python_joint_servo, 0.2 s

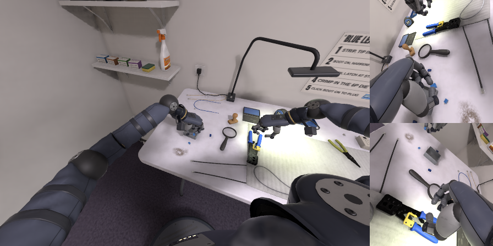R joints 65 108 -85 103 129 -49 -67, 351 -508 852, 0 0 -100, 73 68 0, 10, tips 18 29 107, 18 65 108, 7 43 74, -10 41 66, -21 39 59. L joints 66 -5 -68 72 75 -69 -26, 476 -203 850, 0 0 -100, 7 100 0, 0, tips 18 -35 107, 19 -55 108, 7 -45 65, -10 -42 57, -22 -41 52. Torso joints 615. Base. Head -20 46. Camera 126 -28 1328, 66 -24 -72, -34 -94 0
right.servo_j([1.127, 1.882, -1.476, 1.800, 2.258, -0.862, -1.168])
right.gripper.move(0.010)
right.move_thumb(0.018, 0.029, 0.107)
right.move_index(0.018, 0.065, 0.108)
right.move_middle(0.007, 0.043, 0.074)
right.move_ring(-0.010, 0.041, 0.066)
right.move_little(-0.021, 0.039, 0.059)
left.servo_j([1.145, -0.090, -1.195, 1.254, 1.301, -1.212, -0.459])
left.gripper.move(0.000)
left.move_thumb(0.018, -0.035, 0.107)
left.move_index(0.019, -0.055, 0.108)
left.move_middle(0.007, -0.045, 0.065)
left.move_ring(-0.010, -0.042, 0.057)
left.move_little(-0.022, -0.041, 0.052)
torso.move(0.615)
base.move(0.000, 0.000, 0.000)
head.move(-0.351, 0.799)

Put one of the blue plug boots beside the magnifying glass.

right.servo_j([1.129, 1.889, -1.480, 1.790, 2.267, -0.872, -1.183])
right.move_thumb(0.018, 0.029, 0.106)
right.move_index(0.018, 0.065, 0.107)
right.move_little(-0.022, 0.039, 0.059)
left.servo_j([1.195, -0.164, -1.316, 1.143, 1.425, -1.128, -0.558])
left.move_thumb(0.019, -0.039, 0.105)
left.move_index(0.020, -0.052, 0.106)
left.move_middle(0.006, -0.044, 0.065)
left.move_ring(-0.010, -0.043, 0.057)
left.move_little(-0.021, -0.041, 0.053)
head.move(-0.349, 0.798)
